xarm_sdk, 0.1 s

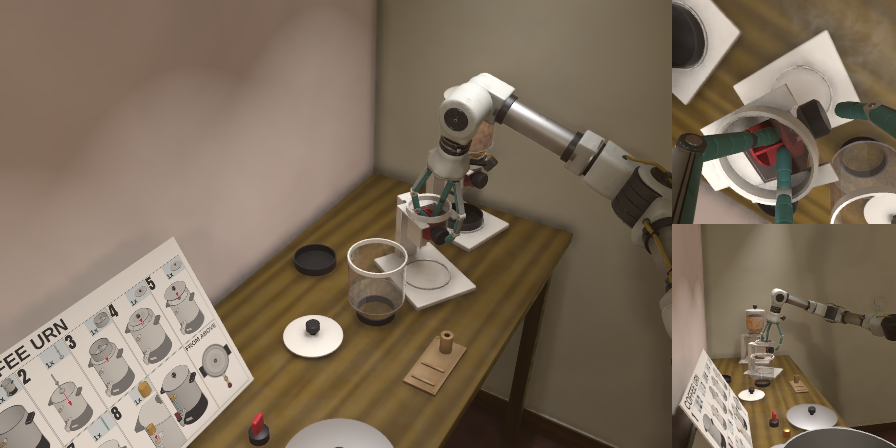R 445 -771 174, 13 -22 -97, 46 88 -13, 43, tips 0 -11 200, 54 31 199, -10 6 200. Base. Camera 513 465 986, 9 -82 -56, -99 -11 -1
arm.set_servo_cartesian([444.6, -771.5, 174.0, -172.2, 12.4, 154.1])
arm.set_gripper_position(211)
arm.move_thumb(0.0, -11.1, 199.5)
arm.move_index(53.9, 30.9, 199.4)
arm.move_middle(-9.6, 5.6, 199.6)
base.move(0.0, 0.0, 0.0)

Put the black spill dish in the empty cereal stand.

arm.set_servo_cartesian([445.0, -772.2, 182.3, -172.2, 12.3, 154.1])
arm.set_gripper_position(208)
arm.move_thumb(0.0, -11.0, 199.1)
arm.move_index(53.9, 30.9, 199.3)
arm.move_middle(-9.4, 5.3, 198.9)
base.move(0.1, 0.0, 0.0)
